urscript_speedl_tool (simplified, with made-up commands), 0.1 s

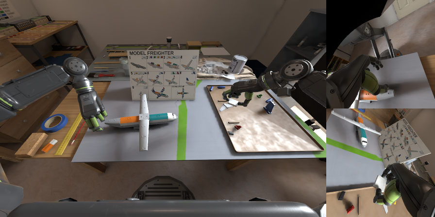R 338 387 368, 0 100 0, -84 0 53, 22, tips 17 21 107, 17 71 108, 6 45 63, -10 42 56, -22 42 51. L -286 399 264, -1 100 -1, -43 0 90, 55, tips 15 -11 124, 23 -82 125, 6 -82 125, -10 -41 66, -22 -39 60. Base. Head 0 49. Camera 535, 0 76 65, 100 0 0

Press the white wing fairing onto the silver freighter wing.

right: speedl(in_tool([0.157, 0.235, -0.007, 0.05, 0.06, -0.51]), a=5)
right: rq_move(237)
right: set_thumb([0.000, 0.000, 0.000])
right: set_index([0.000, 0.000, 0.000])
right: set_middle([0.000, 0.000, 0.000])
right: set_ring([0.000, 0.000, 0.000])
right: set_little([0.000, 0.000, 0.000])
left: speedl(in_tool([0.000, 0.000, 0.000, 0.00, 0.00, 0.00]), a=5)
left: rq_move(107)
left: set_thumb([0.000, 0.000, 0.000])
left: set_index([0.000, 0.000, 0.000])
left: set_middle([0.000, 0.000, 0.000])
left: set_ring([0.000, 0.000, 0.000])
left: set_little([0.000, 0.000, 0.000])
set_base([0.000, 0.000, 0.00])
set_head([0.00, 0.00])
